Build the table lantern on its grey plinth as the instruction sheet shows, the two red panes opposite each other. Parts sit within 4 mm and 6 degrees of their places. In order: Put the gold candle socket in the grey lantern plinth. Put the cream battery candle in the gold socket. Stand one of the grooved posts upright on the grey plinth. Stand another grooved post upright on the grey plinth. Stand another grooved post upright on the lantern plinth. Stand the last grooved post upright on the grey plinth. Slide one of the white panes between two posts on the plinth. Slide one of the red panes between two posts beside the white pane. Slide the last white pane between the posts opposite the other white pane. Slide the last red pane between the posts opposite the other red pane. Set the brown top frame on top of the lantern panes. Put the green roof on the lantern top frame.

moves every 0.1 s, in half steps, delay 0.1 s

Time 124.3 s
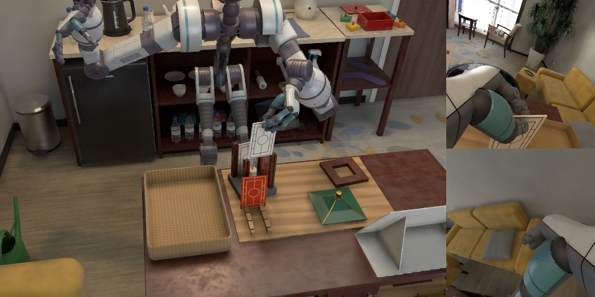C538 R363695651546557432411529465119t521486652i530630654m506630655e348758747 L543727574428561468459499591000t521452653i533435654m510434653e620774684

L500510500499500498500
L491510497501500494500
L488510496502500492500
L491506497
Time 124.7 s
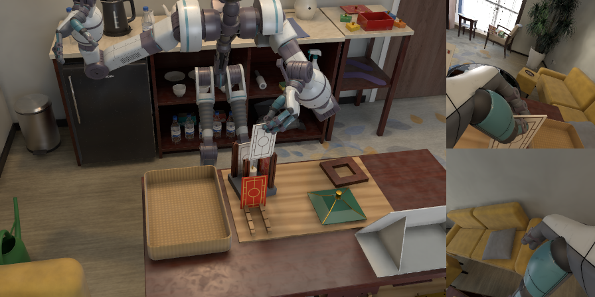C538 R363695651546557432411529465119t521486652i530630654m506630655e348758747 L544729574428562468459500591000t521452653i533435654m510434653e620774685

L496504498
hold
hold
hold
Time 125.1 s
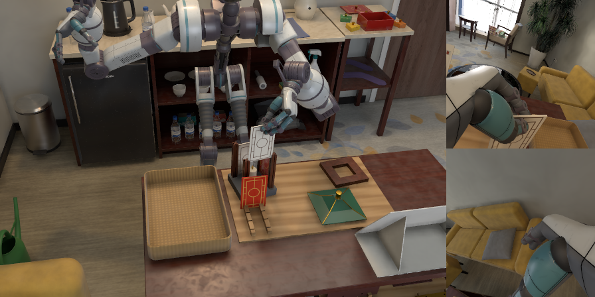C538 R363695651546557432411529465119t521486652i530630654m506630655e348758747 L542730574430564468459500591000t521452653i533435654m510434653e620774684

L497516499502500496500t503480492i498510496m498508496
L494536499504500495500t503483494i499508497m499507497
L494556499504500495500t503485495m499506498
L497564499t502486496i498507498m499505498e504526527
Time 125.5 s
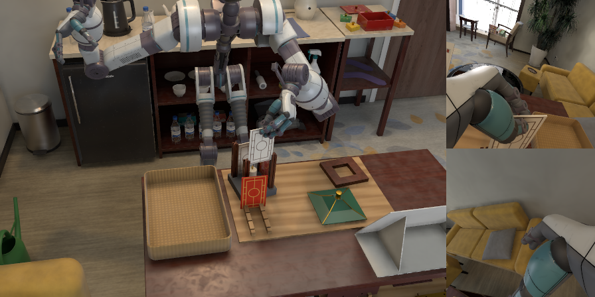C538 R363695651546557432411529465119t521486652i530630654m506630655e348758747 L542735574431566470459500591000t521452653i534435654m509433654e619775684

L500566500t502487496i498506498e506530533
L500568500t502488496e504532534
L500570500i499506498m500504498
L500570500
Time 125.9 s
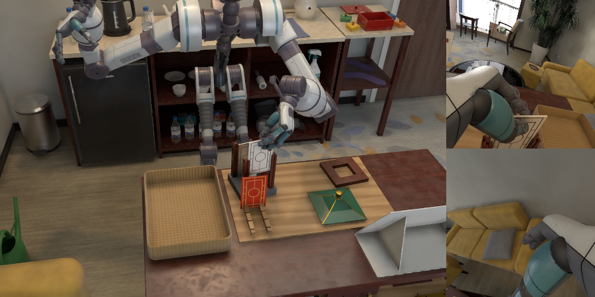C538 R363695651546557432411529465119t521486652i530630654m506630655e348758747 L541748574432567470459500591000t521452653i534434655m508433654e620780690

L500566500t502489496i499505498
L500566500
L500558500
L500548500
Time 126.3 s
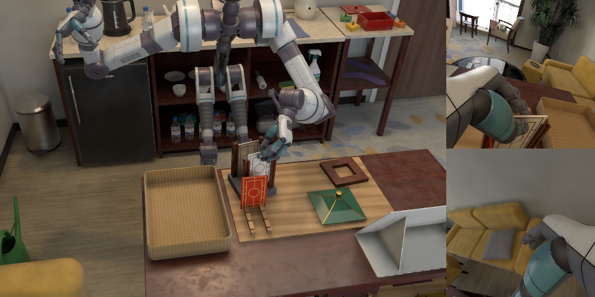C538 R363695651546557432411529465119t521486652i530630654m506630655e348758747 L541762574432567470459500591000t521453653i534434655m509433654e619787696

L500534500
L500526500
L500514500
hold
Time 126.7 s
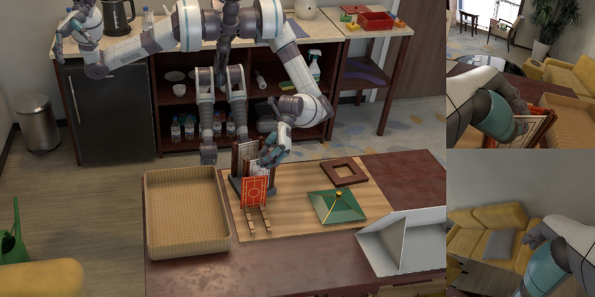C538 R363695651546557432411529465119t521486652i530630654m506630655e348758747 L541768574432567470459500591000t522452653i534434655m509433654e619790700

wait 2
Lt501495498i499503499m500502499
L500500500t499500500i500501500m500501500
L500498500t500501500i500499500m500499500
hold
L499496498i500498500m500499500
L500490500t500501500m500498500e507492495
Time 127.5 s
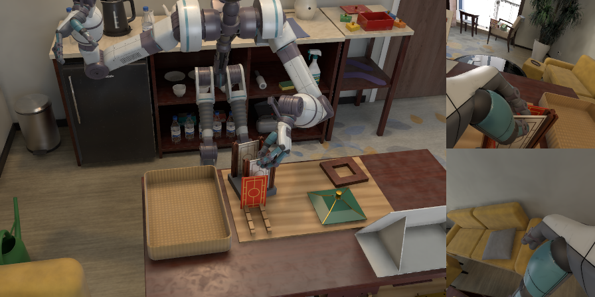C538 R363695651546557432411529465119t521486652i530630654m506630655e348758747 L541768574432567470459500591002t522455653i534433655m509432654e619791700

L500472500t500505500i500495500m500495500
L501452497501502497500t500506500i500493500m500494500
L494432485502508492500t500504500
L488426465505516487500t500501500i499497500
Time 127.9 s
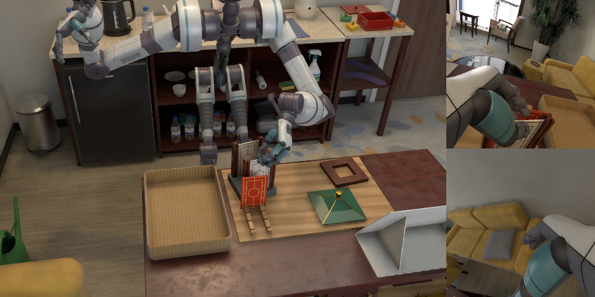C538 R363695651546557432411529465119t521486652i530630654m506630655e348758747 L541763574432567470459500591011t521458653i534428655m509427654e620788698

L480452439506522481500
L473488422507524478500
L475530432506522481500
L484552455506518484500
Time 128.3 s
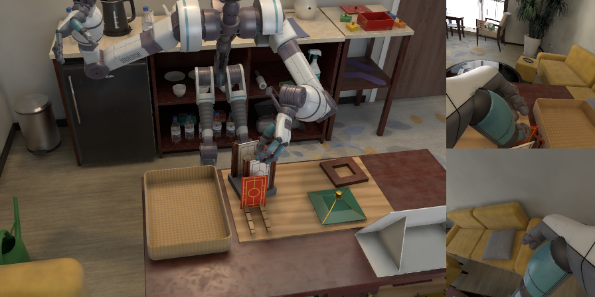C538 R363695651546558432411529465119t521486652i530630654m506630655e348758747 L538754563437576481472500596014t522460653i533425655m509425654e617774682

L494558480504514488500
L500542493502508492500e503498501
L500524500
L500510500
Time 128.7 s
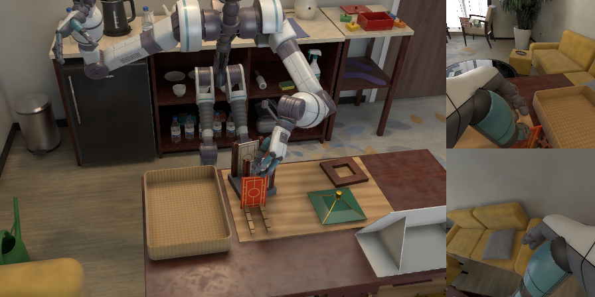C538 R363695651546558432411529465119t521486652i530630654m506630655e348758747 L536764558443582490482499598014t522460653i533425655m509425654e614771678

hold
hold
hold
L500522500
L500544500
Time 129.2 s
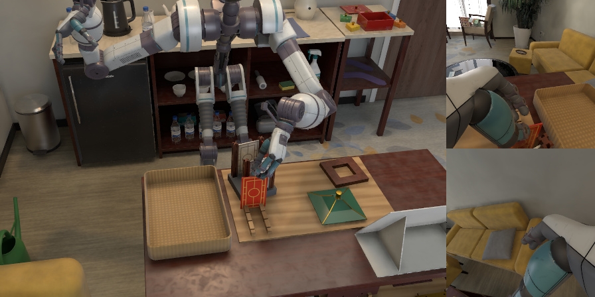C538 R363695651546557432411529465119t521486652i530630654m506630655e348758747 L536765558443582490482499598014t522460653i533425655m509425654e614771679

L500556500
L500544500
L500526500
hold
